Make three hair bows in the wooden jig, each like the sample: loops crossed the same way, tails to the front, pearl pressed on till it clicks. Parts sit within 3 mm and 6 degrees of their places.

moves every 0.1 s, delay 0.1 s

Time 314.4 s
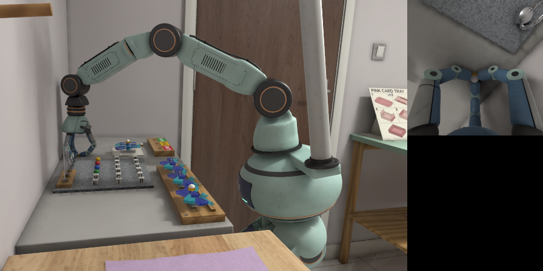C511 R392581530500600500403500477014t500484632i512507632m488507632e470479522

R500500500
R500498500
R500495500i500499500
R501490500
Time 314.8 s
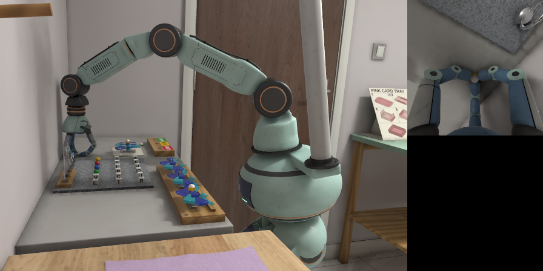C511 R392581530500600500403500477014t500484632i512507632m487507632e470479522

R501480500
R502470499t500501500
R504466497500499500500i499500500
R507468494
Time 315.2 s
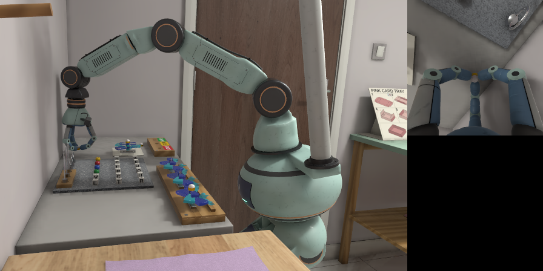C511 R393572530500600500403500477014t500484632i513507632m487507632e472474522

R509472492
R511477491
R513483489
R516488487i499499499
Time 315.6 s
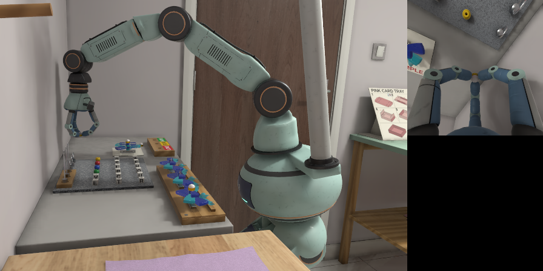C511 R397560527500600500403500476014t500485632i513507632m487507632e478466520

R521494483
R525498479
R533499472500499499500
R541499465
